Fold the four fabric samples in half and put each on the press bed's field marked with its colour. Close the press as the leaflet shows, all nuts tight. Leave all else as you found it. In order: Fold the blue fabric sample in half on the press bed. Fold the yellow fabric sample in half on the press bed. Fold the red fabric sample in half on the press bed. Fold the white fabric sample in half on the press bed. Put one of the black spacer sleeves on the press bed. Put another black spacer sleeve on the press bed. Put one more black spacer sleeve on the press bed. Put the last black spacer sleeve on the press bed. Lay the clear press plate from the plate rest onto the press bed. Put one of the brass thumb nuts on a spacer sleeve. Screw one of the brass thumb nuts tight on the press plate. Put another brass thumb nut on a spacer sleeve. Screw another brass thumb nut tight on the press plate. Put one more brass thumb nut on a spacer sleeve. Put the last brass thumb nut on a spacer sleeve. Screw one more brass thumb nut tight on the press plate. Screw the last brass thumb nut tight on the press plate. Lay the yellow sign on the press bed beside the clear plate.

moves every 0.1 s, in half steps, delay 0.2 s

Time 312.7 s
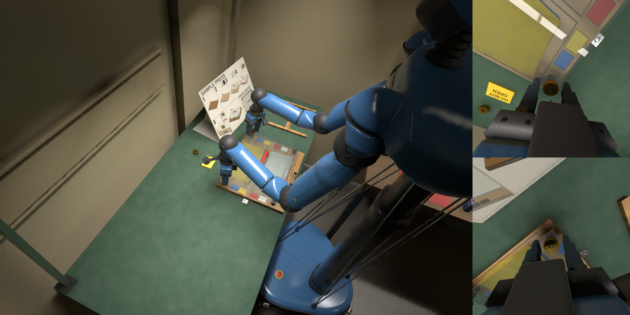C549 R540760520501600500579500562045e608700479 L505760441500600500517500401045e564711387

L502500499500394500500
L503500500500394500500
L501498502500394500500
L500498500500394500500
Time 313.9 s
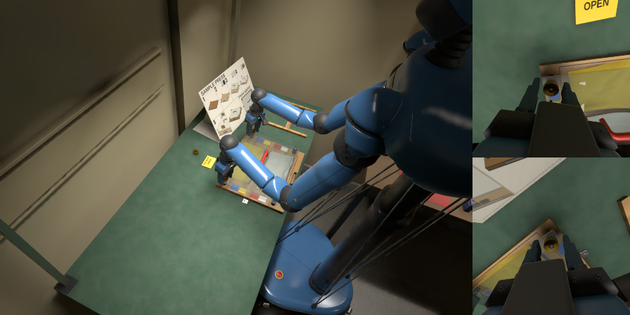C549 R540760520501600500579500562045e608700479 L505760441499600500550501587045e564711387

L500500500501480502500
L500500500500496500500
hold
hold
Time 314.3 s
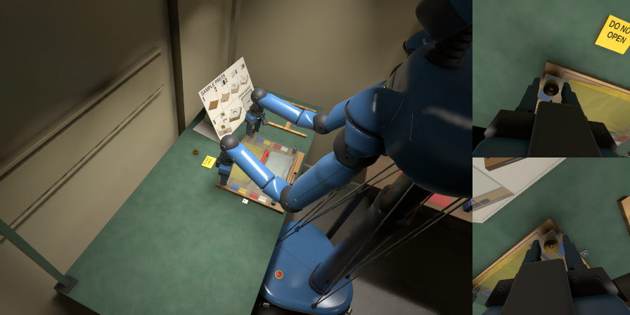C549 R540760520501600500579500562045e608700479 L505760441499600500524500597045e564711387

L500498500
hold
hold
L500500500500500500493
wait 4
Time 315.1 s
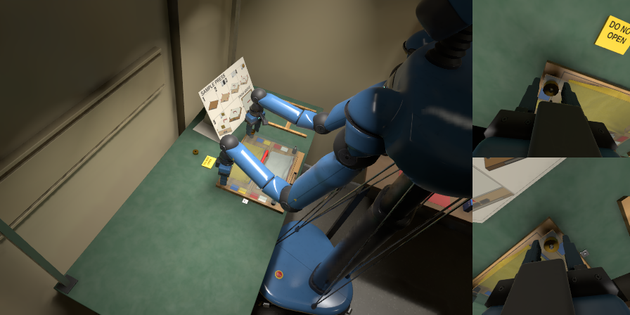C549 R540760520501600500579500562045e608700479 L505760441499600500524501597039e564711387

L502498499500500500493
hold
L500500500500500500493
hold
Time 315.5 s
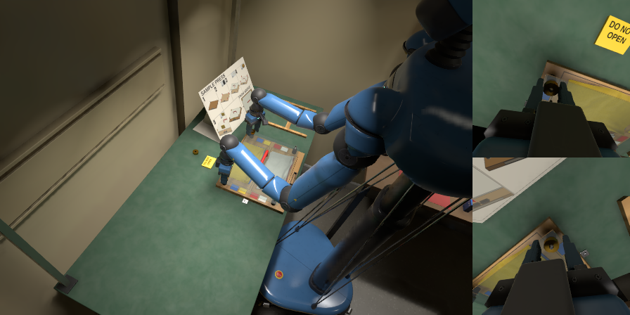C549 R540760520501600500579500562045e608700479 L505760441499600500524501597031e564711387

hold
hold
L500500500500500500493
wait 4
L500500500500518500500
L500500500500550500500
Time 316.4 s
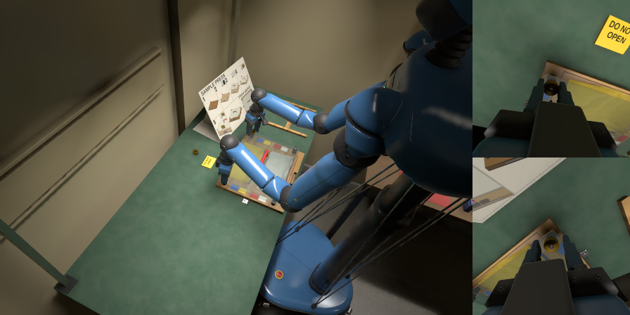C549 R540760520501600500579500562045e608700479 L505760441499600500524500597029e564711387

L500500500500572500500
L500500500500578500500
L500500500500578500500
L500500500500576500500
